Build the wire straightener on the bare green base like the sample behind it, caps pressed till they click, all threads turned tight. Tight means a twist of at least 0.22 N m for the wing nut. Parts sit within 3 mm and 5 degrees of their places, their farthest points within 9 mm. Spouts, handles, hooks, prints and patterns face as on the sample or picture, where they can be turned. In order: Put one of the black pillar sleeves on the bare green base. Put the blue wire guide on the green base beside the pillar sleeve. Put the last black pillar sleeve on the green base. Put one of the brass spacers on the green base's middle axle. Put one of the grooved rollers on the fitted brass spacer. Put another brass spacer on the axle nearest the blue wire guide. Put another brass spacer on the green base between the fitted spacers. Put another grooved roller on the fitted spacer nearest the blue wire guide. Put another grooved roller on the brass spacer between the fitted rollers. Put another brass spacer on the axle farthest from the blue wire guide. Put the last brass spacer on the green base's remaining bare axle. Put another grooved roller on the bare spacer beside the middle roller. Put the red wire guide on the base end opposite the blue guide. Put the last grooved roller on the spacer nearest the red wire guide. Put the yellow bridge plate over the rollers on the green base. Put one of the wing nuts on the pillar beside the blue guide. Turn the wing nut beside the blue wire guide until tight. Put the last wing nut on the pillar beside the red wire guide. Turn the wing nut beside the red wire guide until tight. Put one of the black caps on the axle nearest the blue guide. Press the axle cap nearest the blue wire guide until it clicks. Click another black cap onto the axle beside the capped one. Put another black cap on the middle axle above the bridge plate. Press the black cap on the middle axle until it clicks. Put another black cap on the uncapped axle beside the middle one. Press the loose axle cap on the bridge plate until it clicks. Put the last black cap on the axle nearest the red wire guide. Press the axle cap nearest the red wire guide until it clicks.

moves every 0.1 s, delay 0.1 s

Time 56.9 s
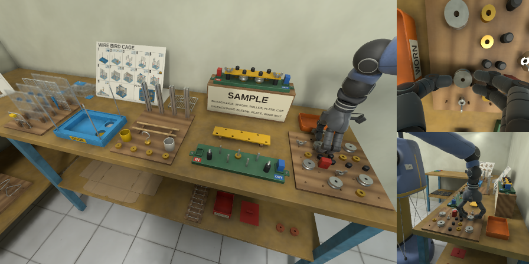C542 R629637377500600500473500404036t500470659i515528660m485529660e669509284

Rt500505500i500495500m500495500
Rt500503500i500495500m500495500
Rt500497500i500495500m500495500
Ri500495500m500495500
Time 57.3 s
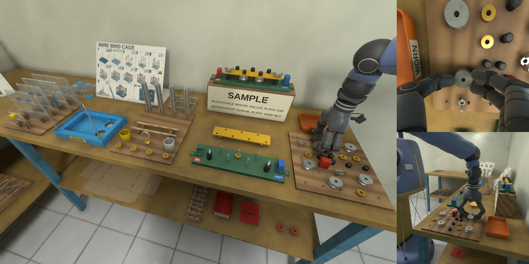C542 R629636377500600500472500404029t500472659i515524661m485524661e669509284

Rt500503498i500497498m500497498
Rt500510496i500496497m500496497
R498497499t500514494i500493496m500493496
R498488499i500492496m500492496e498494499
